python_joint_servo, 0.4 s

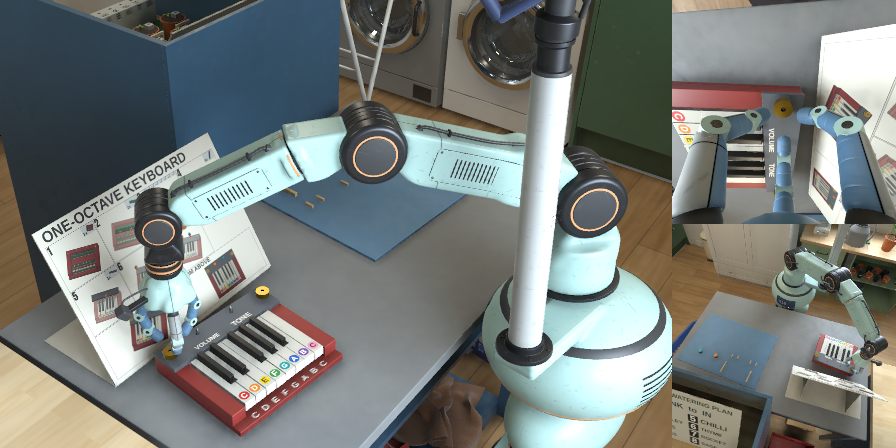R joints -53 63 48 -4 65 80, 406 552 87, 1 0 -100, 91 -42 1, 36, tips 0 -26 146, 22 13 146, -22 13 146. Torso joints 320. Base. Camera -574 1156 1140, 57 -58 -59, -71 -71 1
arm.servo_j([-0.933, 1.108, 0.846, -0.072, 1.142, 1.398])
arm.gripper.move(0.036)
arm.move_thumb(0.000, -0.026, 0.146)
arm.move_index(0.022, 0.013, 0.146)
arm.move_middle(-0.022, 0.013, 0.146)
torso.move(0.320)
base.move(0.000, 0.000, 0.000)

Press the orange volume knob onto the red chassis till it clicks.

arm.servo_j([-0.827, 0.894, 1.274, -0.075, 0.924, 1.308])
arm.move_thumb(0.000, -0.027, 0.146)
arm.move_index(0.022, 0.014, 0.146)
arm.move_middle(-0.023, 0.014, 0.146)
